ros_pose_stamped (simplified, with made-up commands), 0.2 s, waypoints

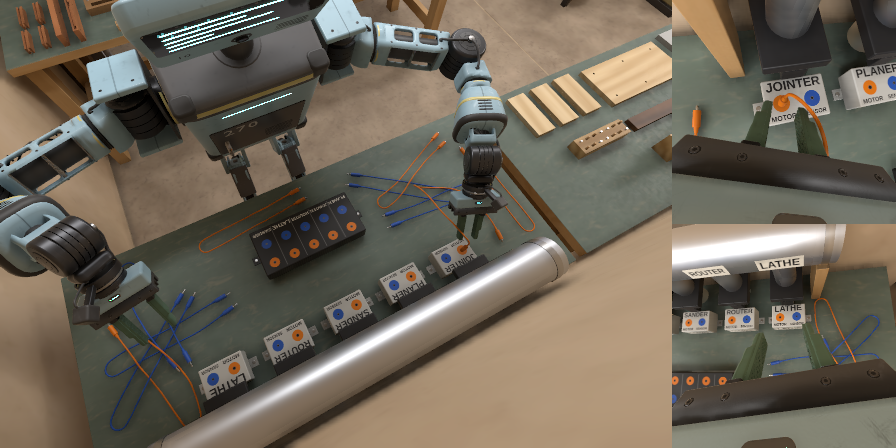R 528 -355 290, 61 10 -78, 16 -99 0, 46. L 604 380 104, 56 -23 -80, -38 -93 0, 30. Base. Camera 725 -95 935, -34 19 -92, 45 89 2
right_pose: {position: {x: 0.5284, y: -0.3551, z: 0.2903}, orientation: {x: -0.941, y: -0.078, z: -0.328, w: 0.027}}
right_gripper: {position: 0.0463}
left_pose: {position: {x: 0.6045, y: 0.3799, z: 0.1043}, orientation: {x: 0.931, y: -0.183, z: 0.312, w: 0.060}}
left_gripper: {position: 0.0300}
base: {forward: 0.0000, left: 0.0000, turn_left: 0.000}

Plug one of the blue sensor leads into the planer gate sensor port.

right_pose: {position: {x: 0.5284, y: -0.3553, z: 0.2901}, orientation: {x: -0.941, y: -0.078, z: -0.328, w: 0.027}}
left_pose: {position: {x: 0.5931, y: 0.3744, z: 0.1393}, orientation: {x: 0.943, y: -0.127, z: 0.291, w: 0.098}}
left_gripper: {position: 0.0331}
